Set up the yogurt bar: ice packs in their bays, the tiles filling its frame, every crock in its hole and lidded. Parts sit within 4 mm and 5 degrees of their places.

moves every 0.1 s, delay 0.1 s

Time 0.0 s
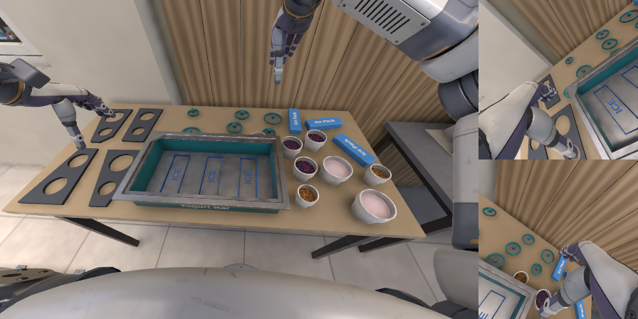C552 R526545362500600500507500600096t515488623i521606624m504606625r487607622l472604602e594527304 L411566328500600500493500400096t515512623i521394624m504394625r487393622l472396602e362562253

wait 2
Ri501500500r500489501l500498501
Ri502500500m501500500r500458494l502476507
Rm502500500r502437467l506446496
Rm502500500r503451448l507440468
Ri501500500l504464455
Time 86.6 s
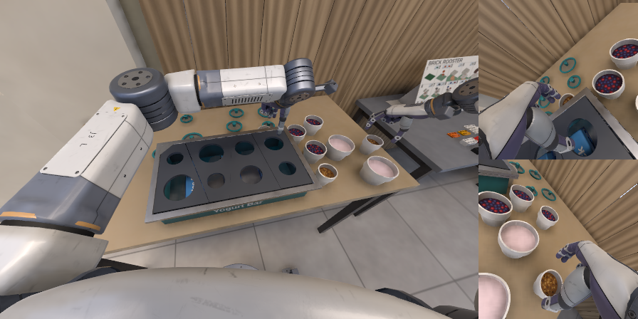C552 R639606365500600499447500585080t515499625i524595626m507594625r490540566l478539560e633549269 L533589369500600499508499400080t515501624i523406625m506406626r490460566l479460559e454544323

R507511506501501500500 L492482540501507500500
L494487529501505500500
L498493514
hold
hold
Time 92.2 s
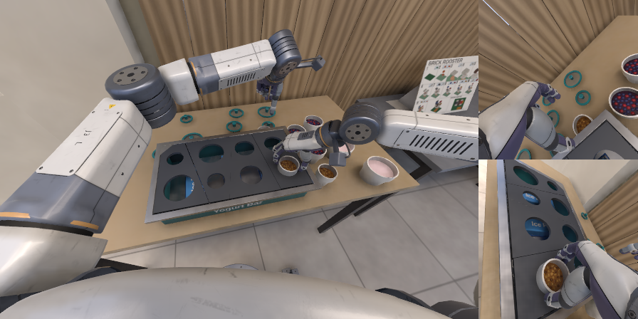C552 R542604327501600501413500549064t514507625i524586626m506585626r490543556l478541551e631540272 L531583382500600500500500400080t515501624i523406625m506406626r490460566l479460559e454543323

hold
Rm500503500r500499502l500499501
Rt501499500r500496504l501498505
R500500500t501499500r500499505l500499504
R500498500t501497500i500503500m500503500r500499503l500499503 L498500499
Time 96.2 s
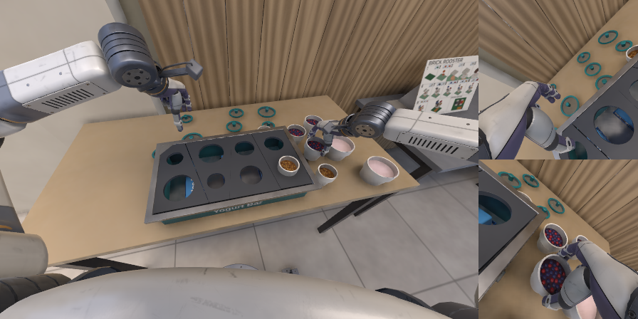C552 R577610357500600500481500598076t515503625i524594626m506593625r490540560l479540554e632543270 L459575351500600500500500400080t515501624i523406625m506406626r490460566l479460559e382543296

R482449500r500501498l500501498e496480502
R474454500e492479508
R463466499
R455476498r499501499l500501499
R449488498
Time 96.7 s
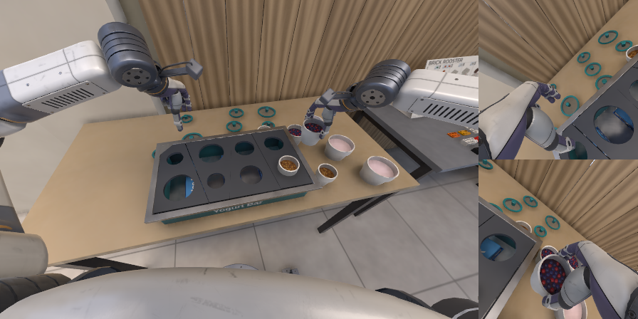C552 R562588356500600500481500598076t515503625i524594626m506593625r490541557l478541552e627532275 L459574351500600500500500400080t515501624i523406625m506406626r490460566l479460559e382543296

R448496499e476487529
R448502498r500501499e471488531
R450504498e471490529
R461507498e475496524
R474508499e484500516
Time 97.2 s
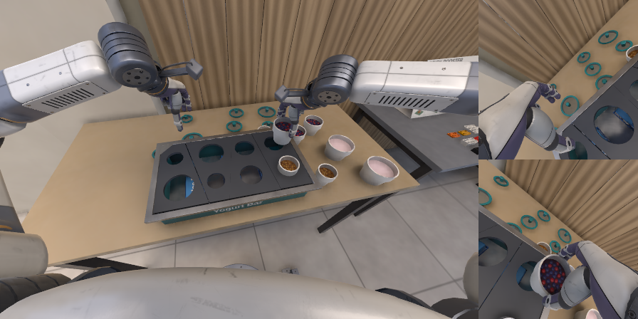C552 R537588356501600500481500598076t515503625i524594626m506593625r490542556l478541551e614527290 L459574351500600500500500400080t515501624i523406625m506406626r490460566l479460559e382543296

R488506500e492501508
hold
hold
hold
R501508500
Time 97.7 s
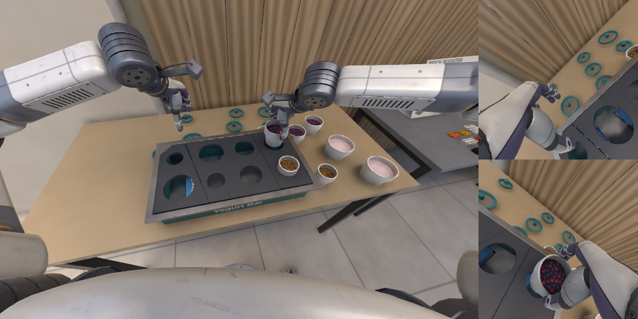C552 R534590356500600500481500598076t515503625i524594626m506593625r490542556l478541551e612527292 L459574351500600500500500400080t515501624i523406625m506406626r490460566l479460559e382543296

R501516500
R501523500
R501523500
R500522499
R500517500t500517500i500493501m500489500r500501500
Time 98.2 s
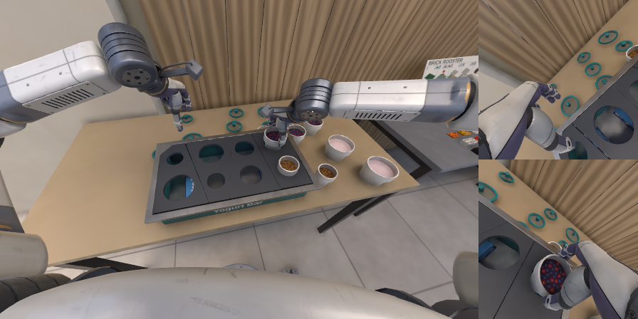C552 R535600356500600500481500598076t515503625i524594626m506593625r490542556l478541551e612533294 L459574351500600500500500400080t515501624i523406625m506406626r490460566l479460559e382543296

R500512500t500506500i500498500m500496500r500501500e499503502
R500508500t500499500i500501500m500501500r500499500
Rt500497500i500503500m500503500r500499500
Rm500503500
hold
Rt500497500i500499500m500502500r500499502l500499501
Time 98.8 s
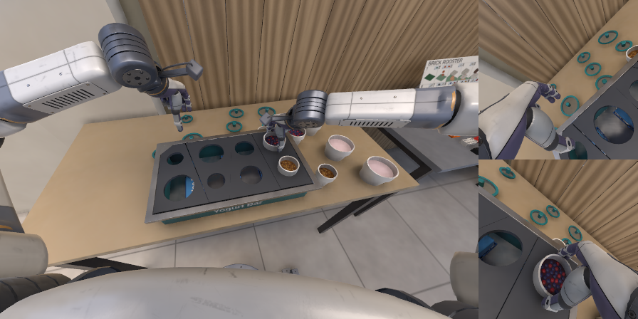C552 R535604356500600500481500598083t515499625i524598626m506597626r490542556l478541551e611534295 L459575351500600500500500400080t515501624i523406625m506406626r490460566l479460559e382543296

Rt500497500r500499504l500499503
Rt500497500i500500499l500499503
R500498500t500496500i500503499m500503500r500501504l501499506 L498500500
R500487500r500500504l501499504 L486500503
R501474501t500497500i500505500m500504500r500500503l501499504 L472500507e484501481
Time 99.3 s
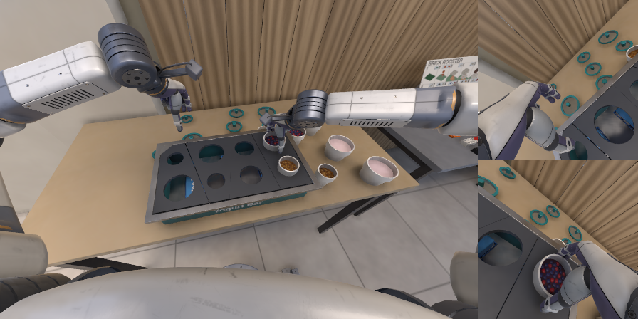C552 R535604356500600500481500598090t515494625i524598626m506599626r490541561l479540557e611534294 L458575351500600500500500400080t515501624i523406625m506406626r490460566l479460559e382543296

R504471504t500498500r500500502l500500502 L456499510
R510478509r500500502 L447499511
R521492519 L443500513
R531504529 L443500514
R538517535r500499501e508512496 L443500514
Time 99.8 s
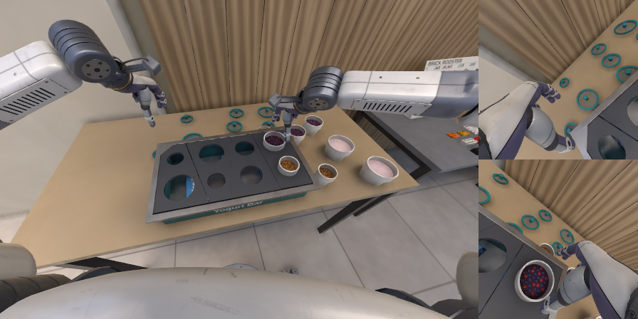C552 R541594361500600500481500598095t515492624i524602626m506602626r490541565l478539559e614530292 L434574357500600500500500400080t515501624i523406625m506406626r490460566l479460559e372546282

R539523536e506513498 L444500513
R540527535e504515500 L443500513500500500500
R537527534 L446500513
R530523528501500500500 L456500510
R522516520 L468500507
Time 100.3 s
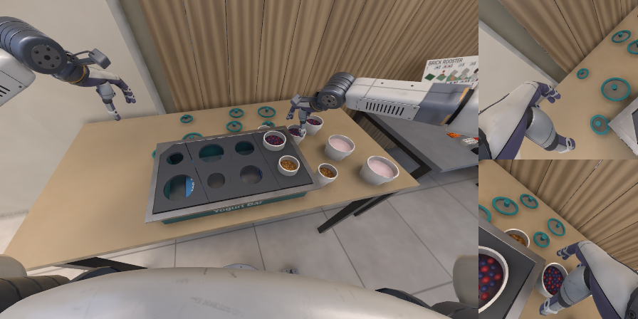C552 R560606379500600500480500598096t515492624i524602626m506602626r490540566l479539559e616537291 L405574364500600500500500400080t515501624i523406625m506406626r490460566l479460559e366548270

R511508510 L484500504
L494500501
R500500500
hold
R500501500
R499509500
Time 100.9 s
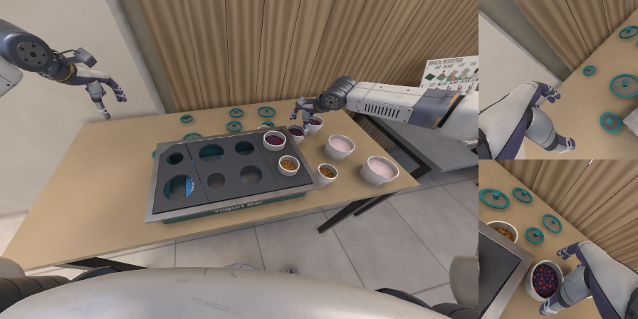C552 R564609383500600501480499598096t515492624i524602626m506602626r490540566l479539559e616541292 L399574365500600500500500400080t515501624i523406625m506406626r490460566l479460559e365548268

R500519499499500500500t500507501i500497500m500495500
R500521499t500513501i500491500m500489500
R500517500t500511500i500492499m500489500
R500509500t500499499i500495498m500496499
R500504500t500501501i500504500m500499500
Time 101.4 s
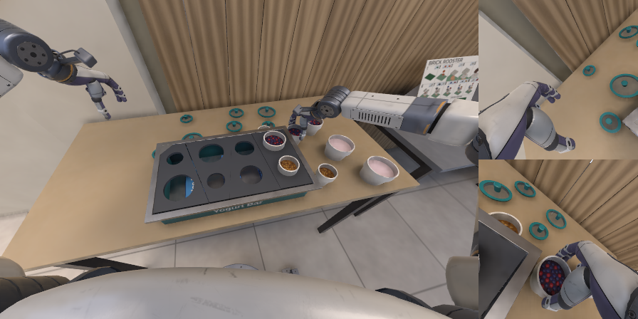C552 R564616382500600500480500598079t515499624i524593625m506593625r490540566l479539559e615544293 L399574365500600500500500400080t515501624i523406625m506406626r490460566l479460559e365548268

Rt501512501i499500501m500496500r500500498l500500499
Rt501522501i499494502m500490500r500500497l501500497
Rt501523499i499491501m500488499
Ri500491501m500486499r500500497l501501497
R500498500r500500497
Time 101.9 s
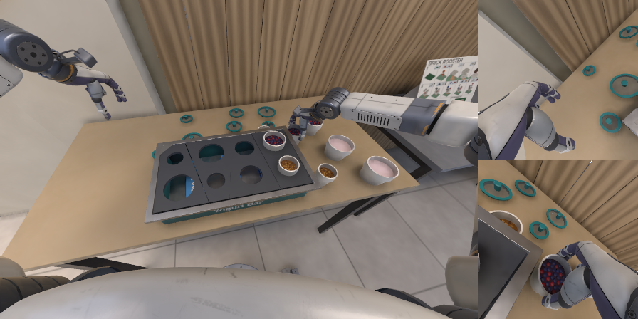C552 R564617382500600500480500598076t515503625i523594626m506593625r490540563l479539557e615545293 L399574365500600500500500400080t515501624i523406625m506406626r490460566l479460559e365548268

R500487500r500500497l500500498e501492498
R500472500t500521500r500500497l500500498e502485496
R500456500e503480494
R499447499t499521500r500501497l500501498e502478494
R496442498e501475493
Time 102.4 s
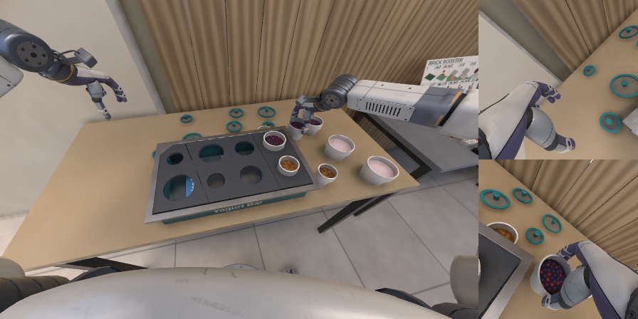C552 R564602382500600500481500598076t515502625i524594626m506593625r491540558l479540553e616538291 L399574365500600500500500400080t515501624i523406625m506406626r490460566l479460559e365548268

R491445495e499476494
R483455491r499501499l500501499e497479496
R475465487
R466480481
R459490477r500502499l500500499
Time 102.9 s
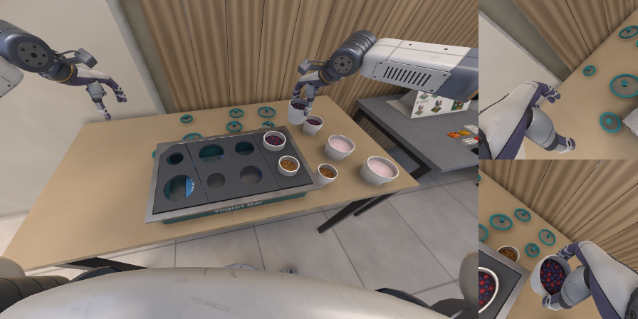C552 R554581377500600500481500598076t514502625i524594626m506593625r490542556l478542551e614528290 L399574365500600500500500400080t515501624i523406625m506406626r490460566l479460559e365548268

R454496474e487488507
R452498473e483487509
R450499472e481487510
R451501473e478489512
R450502473e475490514 L500499500
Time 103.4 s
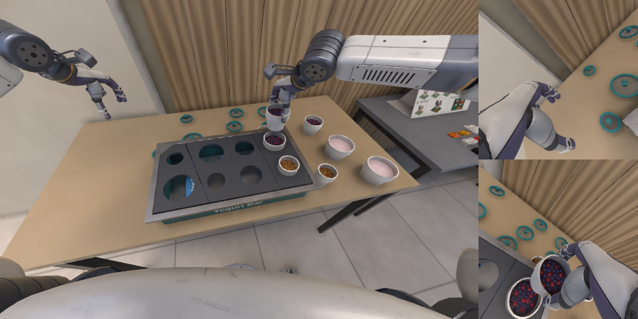C552 R530580363500600500481500598076t514502625i524594626m506593625r490543556l478542551e605521295 L399574365500600500500500400080t515501624i523406625m506406626r490460566l479460559e365548268

R451505473e472491515
R454511474e471494515
R458516476499500501500t501522500i499492501e471498515
R471520483e478502512
R484519491e487506509
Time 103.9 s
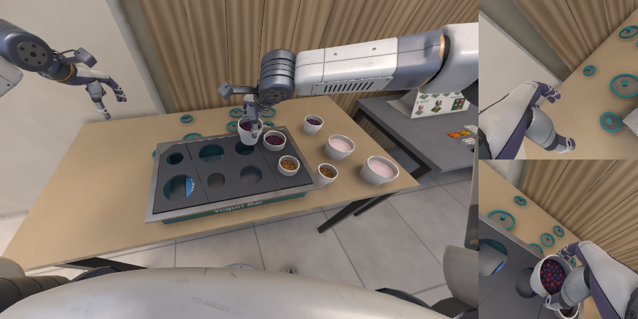C552 R508586351500600499481501598076t515502625i524594626m506593625r490543556l478542551e591519302 L399574365500600500500500400080t515501624i523406625m506406626r490460566l479460559e365548268

R495512497
hold
hold
hold
R500508500
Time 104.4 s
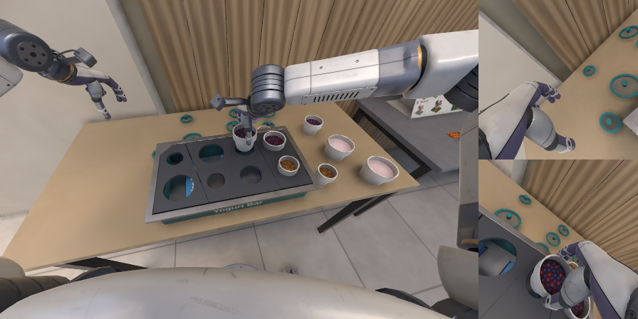C552 R506590350499600499481501598076t515503625i524594626m506593625r490543556l478542551e590521304 L399574365500600500500500400080t515501624i523406625m506406626r490460566l479460559e365548268

R501518499
R501525499
R500524500
R500521500
R500517500t501516500i499494500m500490499e497506503
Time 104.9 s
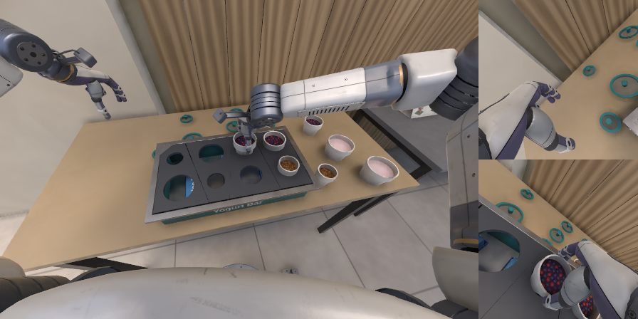C552 R507600350499600499481501598076t515503625i524594626m506593625r490543556l478542551e589527306 L399574365500600500500500400080t515501624i523406625m506406626r490460566l479460559e365548268

R500512500t500505500i500498500m500497500e497503502
R500507500t500499500i500501500m500501500
R500503500t500498500i500503500m500503500
Rm500502500
hold
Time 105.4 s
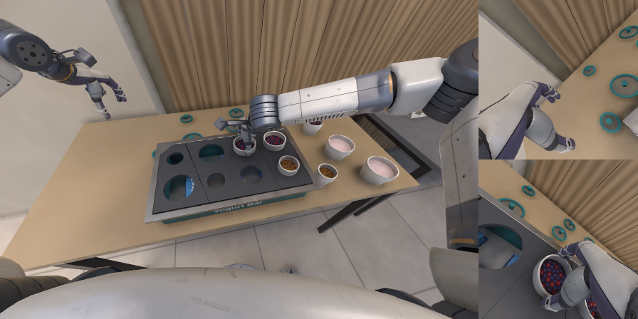C552 R507604350499600499481501598081t515500625i523597626m506595625r490543556l478542551e589528307 L399574365500600500500500400080t515501624i523406625m506406626r490460566l479460559e365548268

Rt500499500i500498500m500503500r500499501l500499501
Rt500497500i500499500r500499502
Rt500497500i500501500r500498506l500499504
R500498500t500495500i500504500m500503500r500500504
R500488500r500499503
R500476500t500494499i500506499m500506500r500500502l501498503
